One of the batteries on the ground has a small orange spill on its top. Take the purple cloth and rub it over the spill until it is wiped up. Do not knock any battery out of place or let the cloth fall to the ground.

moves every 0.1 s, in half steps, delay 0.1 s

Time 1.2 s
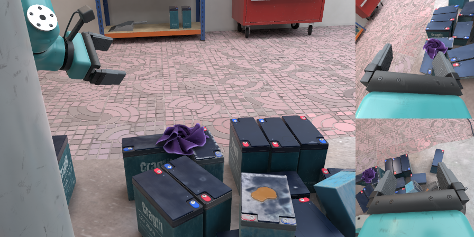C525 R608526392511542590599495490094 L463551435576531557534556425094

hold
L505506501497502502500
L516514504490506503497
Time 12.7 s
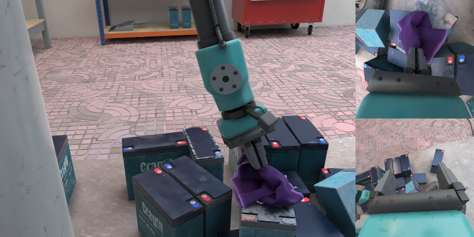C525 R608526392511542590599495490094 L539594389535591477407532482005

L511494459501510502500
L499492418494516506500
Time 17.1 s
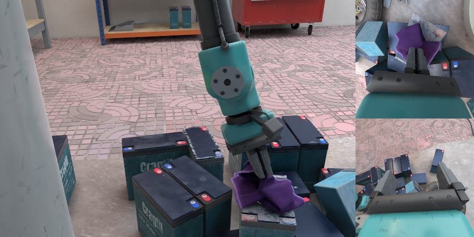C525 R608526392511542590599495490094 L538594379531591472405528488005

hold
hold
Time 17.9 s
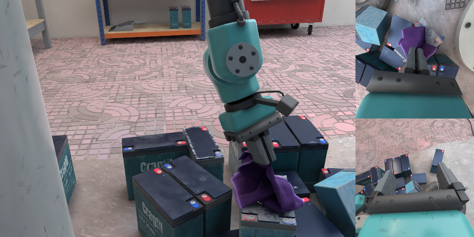C525 R608526392511542590599495490094 L538582378536590476418518446005

L500434500484420512500
L498432504486418512500
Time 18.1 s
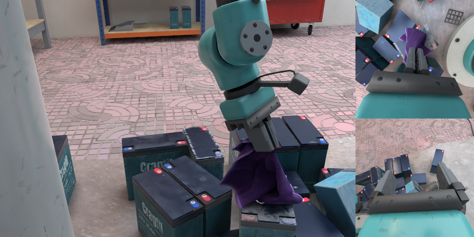C525 R608526392511542590599495490094 L538575378539590481437511423005

L494434510490418510500
L490436522492418509500
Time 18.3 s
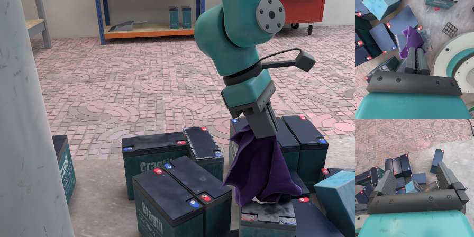C525 R608526392511542590599495490094 L538568379540591490463506407005

L480440541493420508500
L469446562493422508500
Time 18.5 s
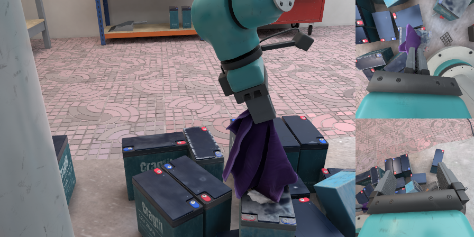C525 R608526392511542590599495490094 L536561383538592500492503400005

L457466582494440506500
L451482595497458502500
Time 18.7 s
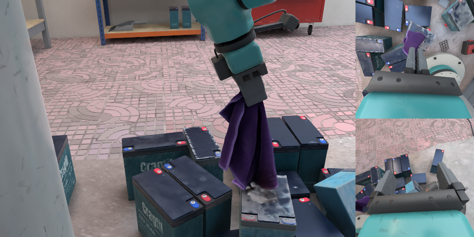C525 R608526392511542590599495490094 L531557392536593506516501401005

L448492602498472501500
L448498602498480501500
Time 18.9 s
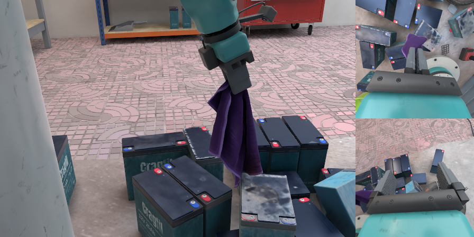C525 R608526392511542590599495490094 L526556403535593510527500404005

L449500601499484498500
L449502601501486497500
